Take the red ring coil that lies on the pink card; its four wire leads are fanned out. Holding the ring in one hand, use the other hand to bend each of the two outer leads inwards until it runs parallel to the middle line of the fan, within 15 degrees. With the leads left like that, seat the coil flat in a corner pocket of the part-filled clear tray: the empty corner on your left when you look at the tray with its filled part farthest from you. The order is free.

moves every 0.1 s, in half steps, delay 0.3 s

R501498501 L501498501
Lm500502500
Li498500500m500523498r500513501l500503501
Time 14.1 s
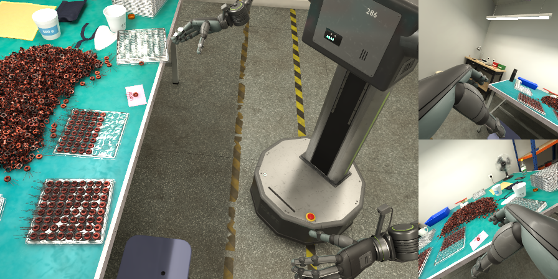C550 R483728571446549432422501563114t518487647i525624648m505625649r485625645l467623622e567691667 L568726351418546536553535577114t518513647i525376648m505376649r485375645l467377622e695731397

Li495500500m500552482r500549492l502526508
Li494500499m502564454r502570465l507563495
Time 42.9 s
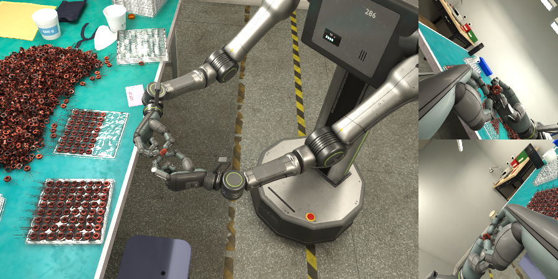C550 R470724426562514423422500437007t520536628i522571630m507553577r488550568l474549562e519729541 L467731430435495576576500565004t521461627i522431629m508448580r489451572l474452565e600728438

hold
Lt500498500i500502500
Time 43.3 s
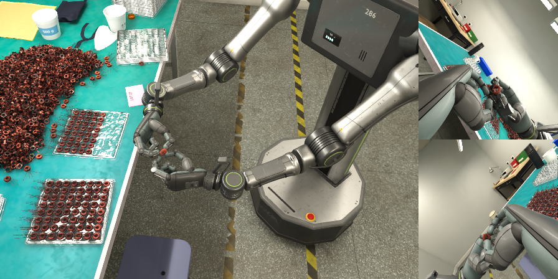C550 R470724426562514423422500437008t520536628i522571630m507553577r488550568l474549562e519729541 L467731430435495576576500565004t521461627i522431629m508448580r489451572l474452565e600728438

Lt500498500i500502500
hold
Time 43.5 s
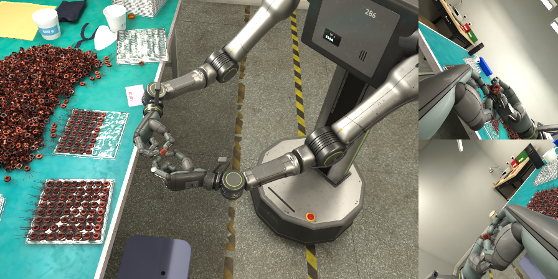C550 R470724426562514423422500437008t520536628i522571630m507553577r488550568l474549562e519729541 L467731430435495576576500565003t521461627i522431629m508448580r489451572l474452565e600728438

hold
hold
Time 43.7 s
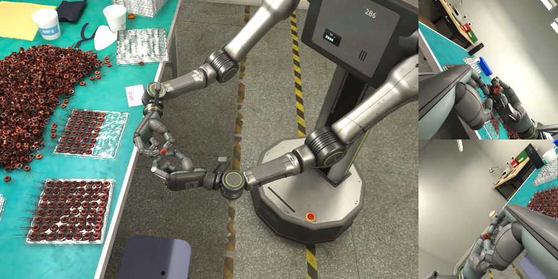C550 R470724426562514423422500437008t520536628i522571630m507553577r488550568l474549562e519729541 L467731430435495576576500565003t521460628i522432629m508448580r489451572l474452565e600728438

hold
Lt500499500
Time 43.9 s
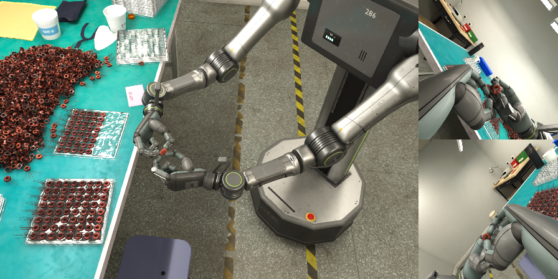C550 R470724426562514423422500437008t520536628i522571630m507553577r488550568l474549562e519729541 L467731430435495576576500565002t521460628i522432629m508448580r489451572l474452565e600728438

Lt500501500i500499500
hold
Lt500501500i500499500
Lt500501500i500499500
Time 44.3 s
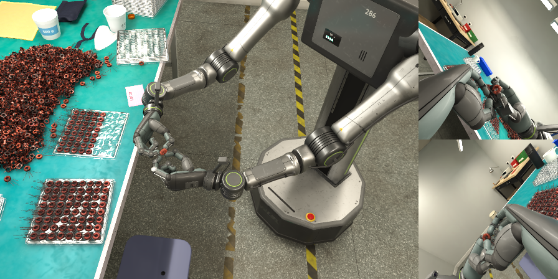C550 R470724426562514423422500437008t520536628i522571630m507553577r488550568l474549562e519729541 L467731430435495576576500565002t521460628i522432629m508448580r489451572l474452565e600728438

Lt500502500i500498500
Lt500507502i499494500m500500501r500500501l500500501
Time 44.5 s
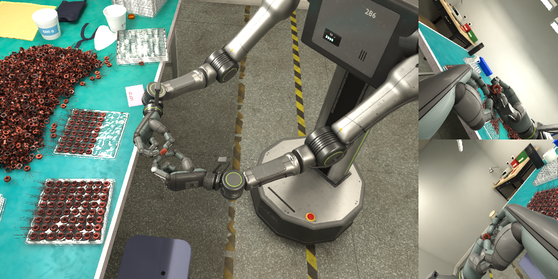C550 R470724426562514423422500437008t520536628i522571630m507553577r488550568l474549562e519729541 L467731430435495576576500565004t521461628i522432629m508448580r489451572l474452565e600728438

Lt499510500i498490500m500501504r500500502l500500502
Lt498510499i498488500m500502504r500500502l501501503
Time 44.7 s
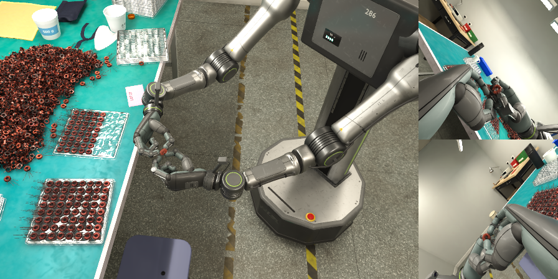C550 R470724426562514423422500437008t520536628i522571630m507553577r488550568l474549562e519729541 L467731430435495576576500565005t521462628i522431629m508448581r489451572l474452565e600728438

Lt499505499m500501504r500500502l501501503
Lt499500500m500499504r500500502l501501503
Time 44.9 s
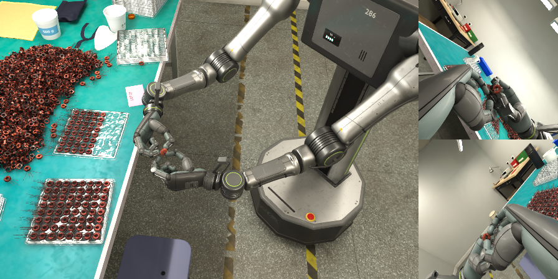C550 R470724426562514423422500437007t521536628i522570630m507553577r488550568l474549562e519729541 L467731430435495576576500565013t521468629i521426629m508448582r489451573l474453566e600728438

Lt500499500r499500502l500500502
Lr499500502l500500502
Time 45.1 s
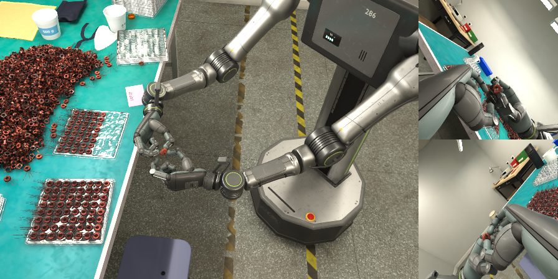C550 R470724426562514423422500437007t521536628i522570630m507553577r488550568l474549562e519729541 L467731430435495576576500565021t520473628i520418629m508449585r489451574l475453568e600728438

L504496499m500500501r500500502
L506498497
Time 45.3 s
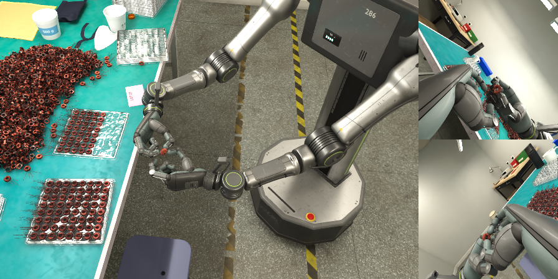C550 R470724426562514423422500437007t521536628i522570630m507553577r488550568l474549562e519729541 L467731430435495576576500565021t520472628i520417629m508448587r489451575l475454569e600728438

L507498496r500501502
R494498508503500503500 L513498491
R480498523505500506500 L522498483
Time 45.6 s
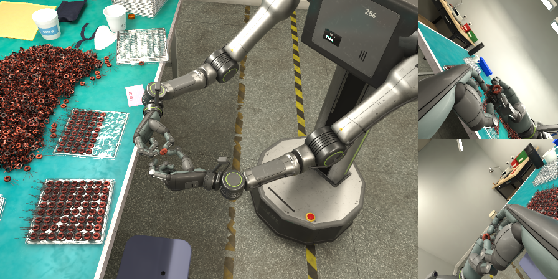C550 R470724426562514423422500437007t521536628i522570630m507553577r488550568l474549562e519729541 L467731430435495576576500565021t520471628i520417629m508448588r488451577l475454570e600728438

R464498538514500512500 L536496468497500500500
R449500548523500520500 L551496452495500497500
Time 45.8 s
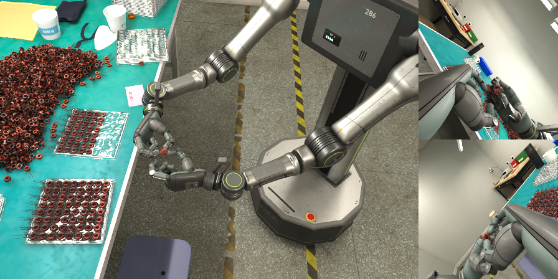C550 R470724426562514423422500437007t521536628i522570630m507553577r488550568l474549562e519729541 L467731430435495576576500565021t520471628i520417629m508448588r488452578l475454571e600728438

R439504552531500526500 L567492440488500489500
R435508553537500529500 L579488432478500482500
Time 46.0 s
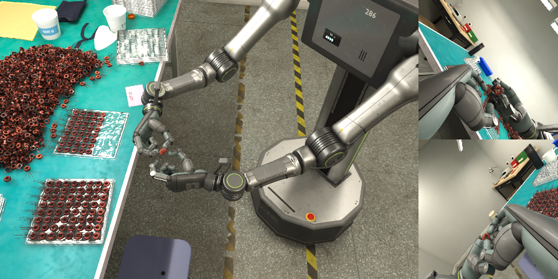C550 R468724428562517423422500437008t521536628i522570630m507553577r488550568l474549562e517728542 L469731428435495576576500565021t520471628i520417629m508448588r488452579l475454571e602729437

R432512553538500530500 L589484428470500476500
R432514553539500532500 L593482427466500471500
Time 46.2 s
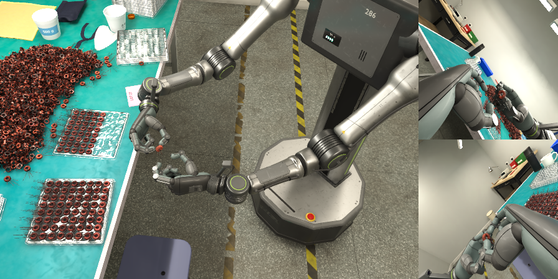C550 R465724431561522424422500437008t521536628i522570630m507553577r488550568l474549562e516727544 L471731425435496576576500565021t520471628i520417629m508448588r488452579l475454571e603730436

R432518550538500533500 L596480430465500470500
R434520549538500533500 L596478433465500470500
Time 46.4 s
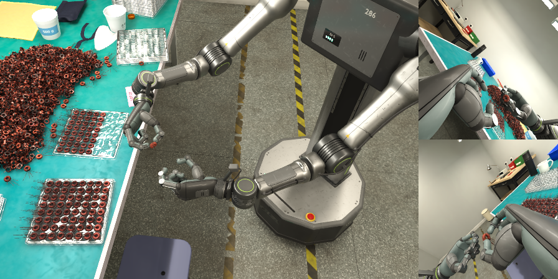C550 R458726436559536428422500437008t521536628i522570630m507553577r488550568l474549562e510722547 L478731419435505576576500565021t520471628i520417629m508448588r488452579l475454571e611734432

R434524546538500533500 L595478439466500471500
R435526545539500532500 L594476446469500471500
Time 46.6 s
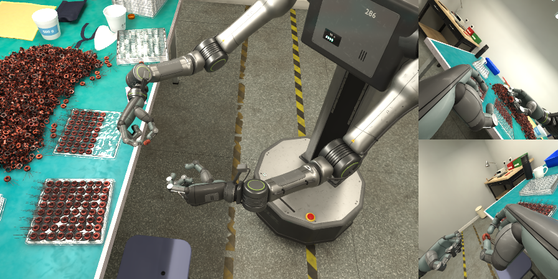C550 R454728439556546431422500437007t521536628i522570630m507553577r488550568l474549562e508721547 L483730414436514575576500565021t520471628i520417629m508448588r488452579l475454571e613735430

R437530543539500532500 L586476452470502473500
R437534543539500532500 L577478460473502476500
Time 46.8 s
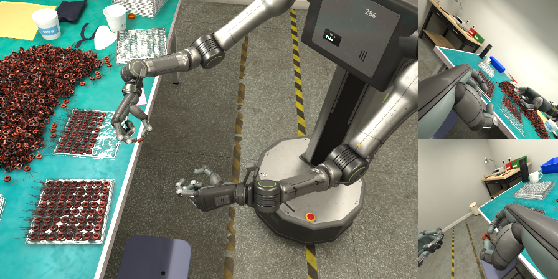C550 R446731445550560438422500437007t521536628i522570630m507553577r488550568l474549562e504716548 L493729407438529573576500565021t520471628i520417629m508448588r488452579l475454571e620737424

R438536539538500533500 L565480468477502480500
R440540538538500533500 L555484475481502485500
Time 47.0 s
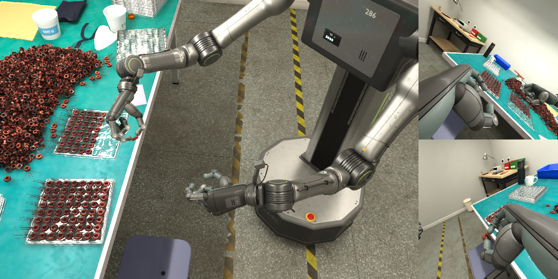C550 R441733448545570445422500437007t521536628i522570630m507553577r488550568l474549562e502713547 L500728403440540569576500565021t520471628i520417629m508448588r488452579l475454571e624737421

R441542536538500533500 L539488484488502489500
R444546537539500532500 L523492490
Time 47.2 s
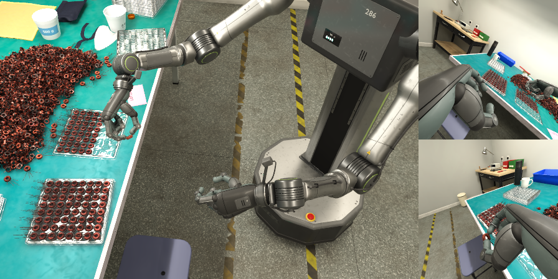C550 R435737452539579453423500437007t521536628i522570630m507553577r488550568l474549562e500710546 L506727399443549566576500565021t520471628i520417629m508448588r488452579l475454571e626737417

R447552534539500532500
R450556531538500533500 L504496499
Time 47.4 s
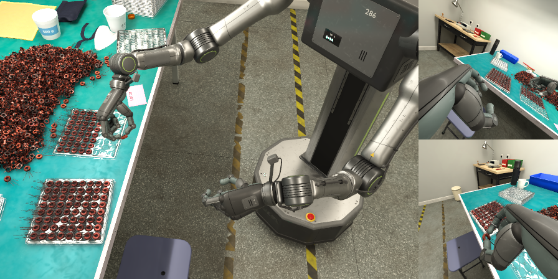C550 R430740456532587461423500437007t521536628i522570630m507553577r488550568l474549562e499708545 L510726397445555563576500565021t520471628i520417629m508448588r488452579l475454571e628736415

R453562529538500533500
R459566526538500533500
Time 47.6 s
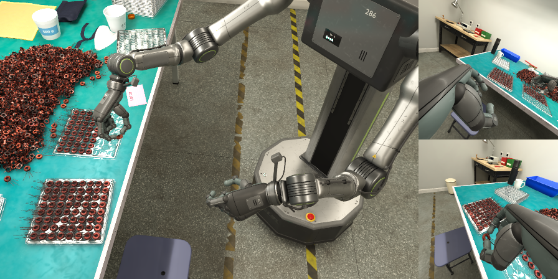C550 R426744458526591468423500437007t521536628i522570630m507553577r488550568l474549562e499708544 L512726396446557563576500565021t520471628i520417629m508448588r488452579l475454571e628736415

R465570521538500533500
R474574516537500532500
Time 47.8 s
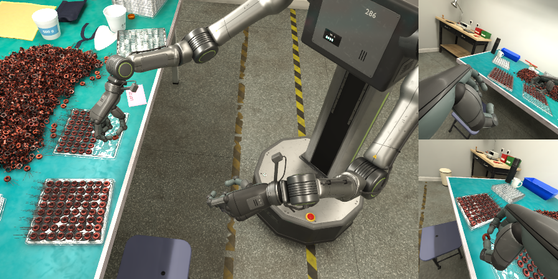C550 R421748461518596478423500437007t521536628i522570630m507553577r488550568l474549562e499707541 L512726396447557563576500565021t520471628i520417629m508448588r488452579l475454571e629736414

R481570512528500526500
R488564508
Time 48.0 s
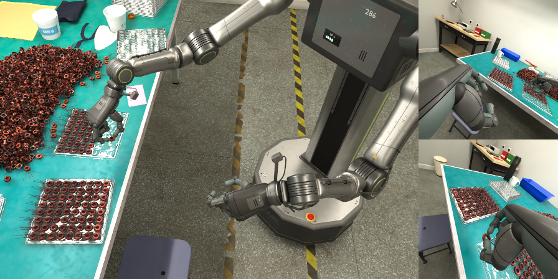C550 R416755465508599491423500437007t521536628i522570630m507553577r488550568l474549562e500706537 L512726396447557563576500565021t520471628i520417629m508448588r488452579l475454571e629736414

R494550505
R498538504
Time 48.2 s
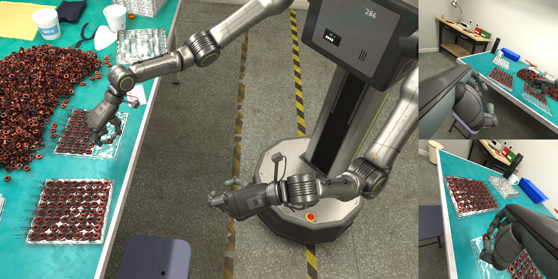C550 R413761467500600501423501437007t521536628i522570630m507553577r488550568l474549562e501707534 L512726396447557563576500565021t520471628i520417629m508448588r488452579l475454571e629736414

R503524503
hold
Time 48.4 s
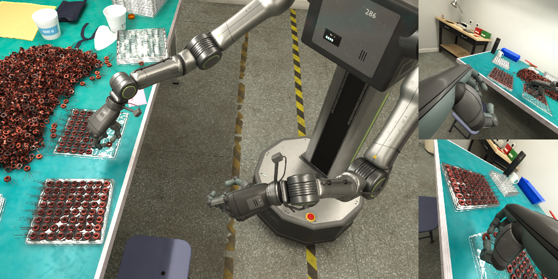C550 R412767467496600505423500436007t521536628i522570630m507553577r488550568l474549562e502707532 L512726396447557563576500565021t520471628i520417629m508448588r488452579l475454571e629736414

hold
hold
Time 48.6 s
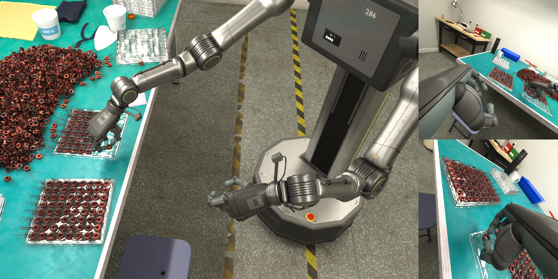C550 R411770468495600506423500436007t521536628i522570630m507553577r488550568l474549562e502707531 L512726396447557563576500565021t520471628i520417629m508448588r488452579l475454571e629736414

hold
Rt501505498i500497499 L503498500499500499500
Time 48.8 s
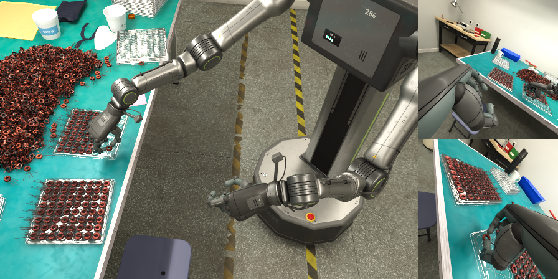C550 R412771468495600506423500436007t521536628i522570630m507553577r488550568l474549562e502707531 L512726396447557563576500565021t520471628i520417629m508448588r488452579l475454571e629736414

hold
hold
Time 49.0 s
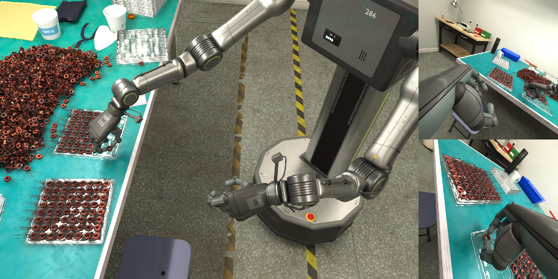C550 R412771468495600506423500436007t521536628i522570630m507553577r488550568l474549562e502707531 L512726396447557563576500565021t520471628i520417629m508448588r488452579l475454571e629736414

hold
R506510500
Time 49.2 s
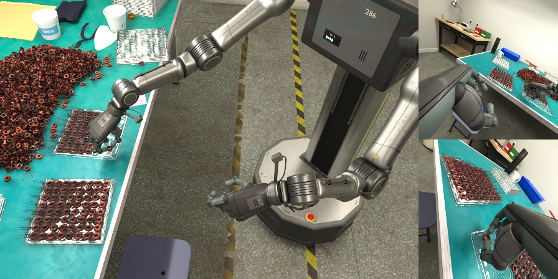C550 R412771468495600506423500436007t521537628i522571630m507553577r488550568l474549562e502707531 L512726396447557563576500565021t520471628i520417629m508448588r488452579l475454571e629736414

R507524496
R507532496
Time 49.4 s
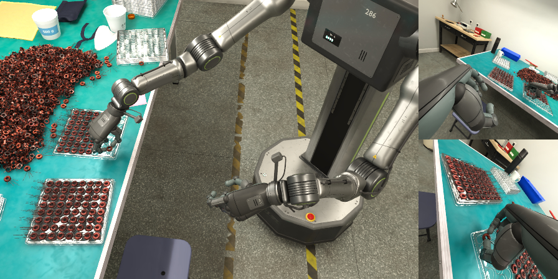C550 R412771468495600506423500436007t521537628i521571630m507553577r488550568l474549562e502707531 L512726396447558562576500565021t520471628i520417629m508448588r488452579l475454571e628736414

R506528497
R506518500
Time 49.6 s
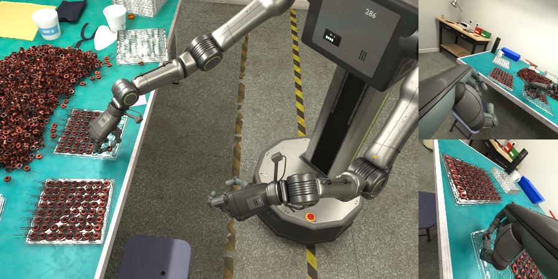C550 R412772468495600506423500436007t521537628i521571630m507553577r488550568l474549562e502707531 L512726396447558562576500565021t520471628i520417629m508448588r488452579l475454571e628736414

hold
hold
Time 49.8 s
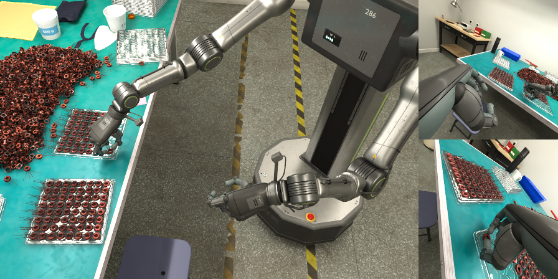C550 R412776467495600506423500436007t521537628i521571630m507553577r488550568l474549562e503706529 L512726396447558562576500565021t520471628i520417629m508448588r488452579l475454571e628736414

hold
hold
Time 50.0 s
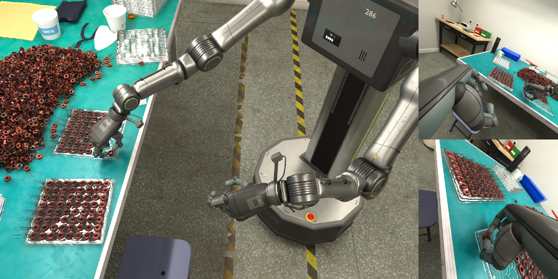C550 R412777467495600506423500436007t521537628i521571630m507553577r488550568l474549562e503706529 L512726396447558562576500565021t520471628i520417629m508448588r488452579l475454571e628736414

Rt500502499i500498499
Rt500499500i500499500
Ri500501500
Rt500499500
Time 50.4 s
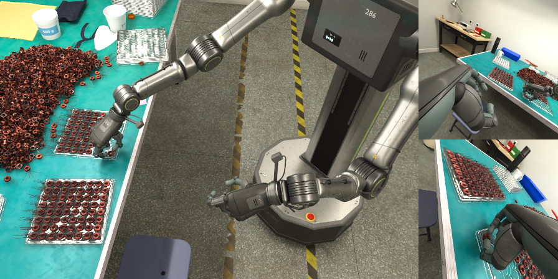C550 R412777467495600506423500436007t521537628i521571630m507553577r488550568l474549562e503706529 L512726396447558562576500565021t520471628i520417629m508448588r488452579l475454571e628736414

Rt500498500i500503500m500500501r500500501l500500501
Rt499496500i499507500m500499505r500499502l500498504
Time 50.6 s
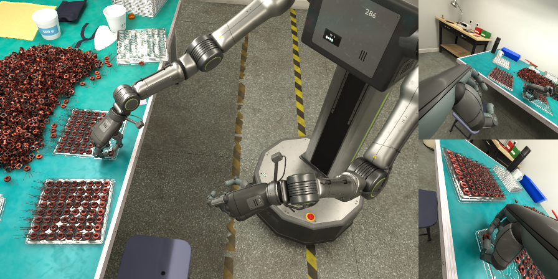C550 R412777467495600506423500436008t521536628i521571630m507553577r488550568l474549562e503706529 L512726396447558562576500565021t520471628i520417629m508448588r488452579l475454571e628736414

Rt499492501i499509499m500500507r501496504l500499504
Rt499495500m500500507r501496505l500500504
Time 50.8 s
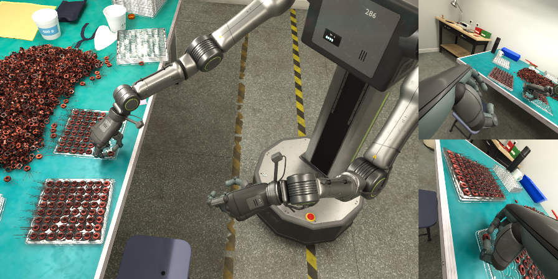C550 R412777467495600506423500436009t521536628i521572630m507553577r488550568l474549562e503706529 L512726396447558562576500565021t520471628i520417629m508448588r488452579l475454571e628736414

Rt500498500m500500506l501499505
Rt500501499r499502505
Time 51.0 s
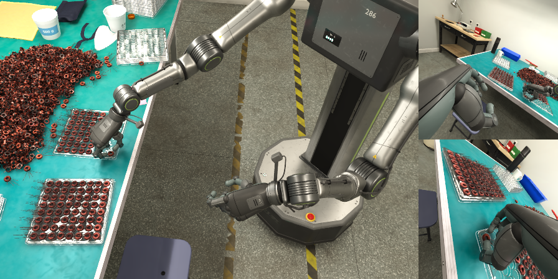C550 R412777467495600506423500436013t521533628i521576630m507552580r488549570l474548564e503706529 L512726396447558562576500565021t520471628i520417629m508448588r488452579l475454571e628736414

Rm500500503r499502504
Rr500501504
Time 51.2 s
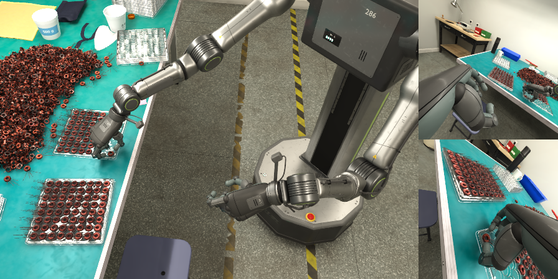C550 R412777467495600506423500436019t520529628i520581629m507552585r489546574l474548568e503706529 L512726396447558562576500565021t520471628i520417629m508448588r488452579l475454571e628736414

R504488502m500500501r500500502l501500501
R505474503
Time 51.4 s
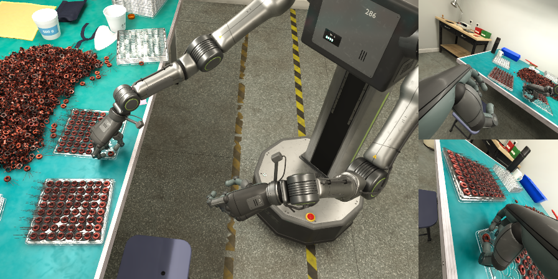C550 R412777467495600506423500436018t520530628i520581629m507552587r488547576l474547570e503706529 L512726396447558562576500565021t520471628i520417629m508448588r488452579l475454571e628736414

R508452506
R515428511
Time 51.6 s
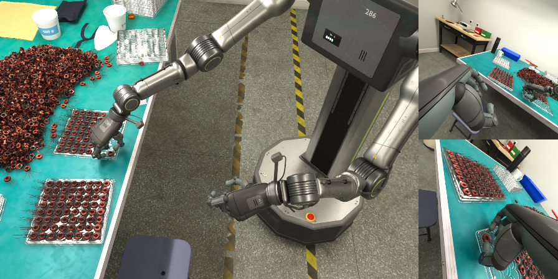C550 R412777467495600506423500436018t520530628i520581629m507552588r488547578l474547570e503706529 L512726396447558562576500565021t520471628i520417629m508448588r488452579l475454571e628736414

R525410516
R538402522
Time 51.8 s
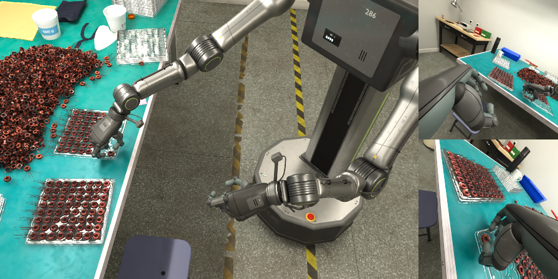C550 R412774467495600506423500437018t520530628i520581629m507552588r488548579l475547571e503707530 L512726396447558562576500565021t520471628i520417629m508448588r488452579l475454571e628736414

R554402530
R567408539
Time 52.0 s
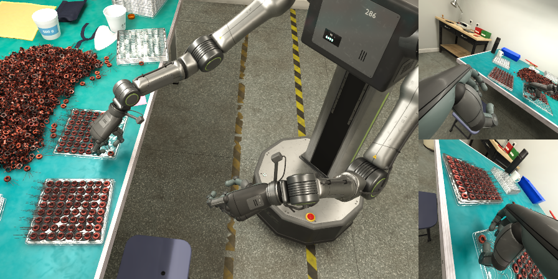C550 R413768468495600506423499437018t520530628i520581629m507552588r488548579l475547571e504710534 L512726396447558563576500565021t520471628i520417629m508448588r488452579l475454571e628736414

R577414544
R580428547
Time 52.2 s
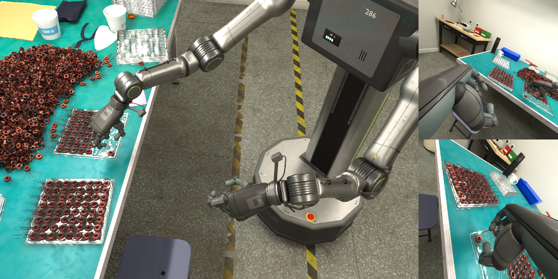C550 R416762469494600505423499437018t520530628i520581629m507552588r488548579l475547571e504712536 L512726396447558563576500565021t520471628i520417629m508448588r488452579l475454571e628736414

R577442547
R570456542
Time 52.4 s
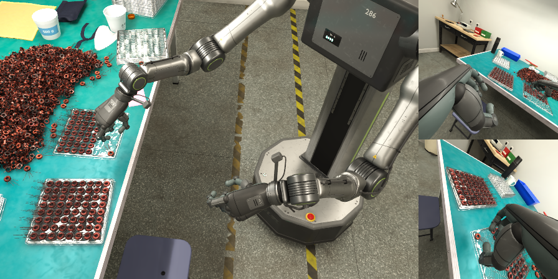C550 R422753473494600505423499437018t520530628i520581629m507552588r488548579l475547571e507718543 L512726396447558563576500565021t520471628i520417629m508448588r488452579l475454571e628736414

R559468536
R540480523
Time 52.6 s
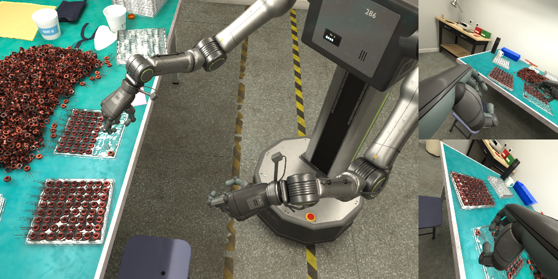C550 R428748476494600505423499437018t520530628i520581629m507552588r488548579l475547571e508721548 L512726396447558563576500565021t520471628i520417629m508448588r488452579l475454571e628736414

R522488513
hold
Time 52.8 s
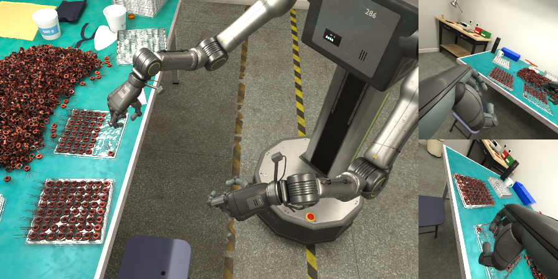C550 R432746479494600505423499437018t520530628i520581629m507552588r488548579l475547571e509722550 L512726396447558563576500565021t520471628i520417629m508448588r488452579l475454571e628736414

hold
hold
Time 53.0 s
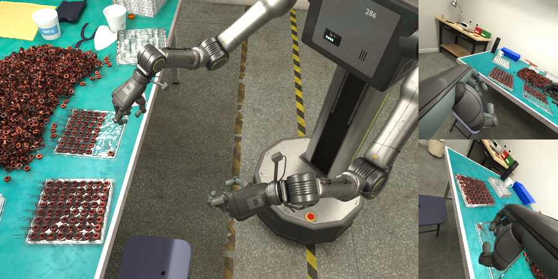C550 R436745481494600505423499437018t520530628i520581629m507552588r488548579l475547571e511724553 L512726396447558562576500565021t520471628i520417629m508448588r488452579l475454571e628736414

hold
hold
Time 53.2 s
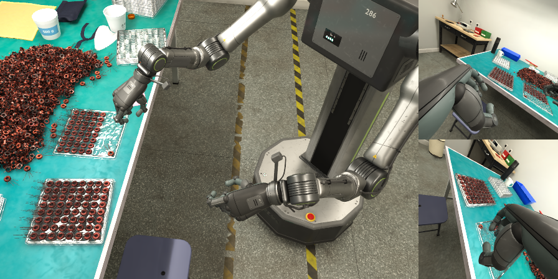C550 R436744481495600506423500437018t520530628i520581629m507552588r488548579l475547571e510724553 L512726396447558562576500565021t520471628i520417629m508448588r488452579l475454571e628736414

hold
hold
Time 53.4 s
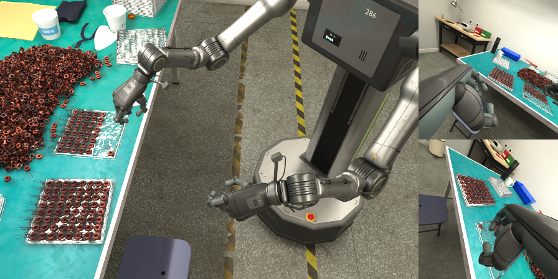C550 R436744481495600506423500437018t520530628i520581629m507552588r488548579l475547571e510724553 L512726396447558562576500565021t520471628i520417629m508448588r488452579l475454571e628736414

hold
hold
